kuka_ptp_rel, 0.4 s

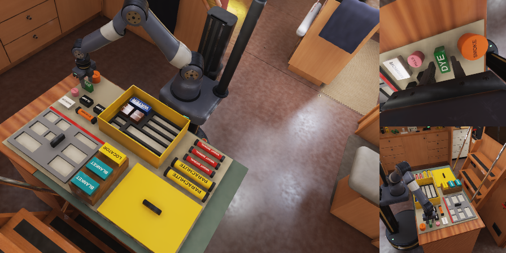R joints 59 53 78 0 49 31, 318 -438 64, -1 0 -100, -100 0 1, 40. Torso joints 553. Base. Camera 985 354 1191, -56 -16 -81, -52 83 19

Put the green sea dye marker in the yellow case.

PTP_REL {A1 0.06, A2 1.71, A3 -0.15, A4 -0.01, A5 -1.44, A6 -0.05}
GRIP(18.5)
